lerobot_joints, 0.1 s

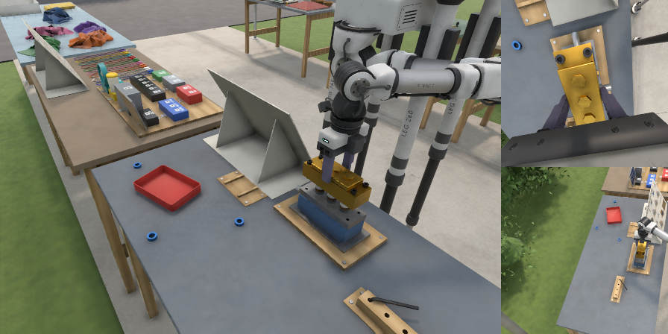R joints -106 97 80 135 78 92 61, 501 204 175, -1 0 -100, -100 1 1, 56. Torso joints 669. Base. Camera 1037 599 639, -48 -66 -58, -81 58 0
{"j1.pos": -106.5, "j2.pos": 96.6, "j3.pos": 80.0, "j4.pos": 135.2, "j5.pos": 77.9, "j6.pos": 92.4, "j7.pos": 60.8, "grip.pos": 51, "t1.pos": 669.4, "forward.pos": 0.0, "left.pos": 0.0, "turn_left.pos": 0.0}

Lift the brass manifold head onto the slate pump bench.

{"j1.pos": -103.4, "j2.pos": 98.1, "j3.pos": 78.3, "j4.pos": 131.8, "j5.pos": 76.0, "j6.pos": 93.3, "j7.pos": 60.8, "grip.pos": 42, "t1.pos": 669.9, "forward.pos": 0.0, "left.pos": 0.1, "turn_left.pos": 0.0}
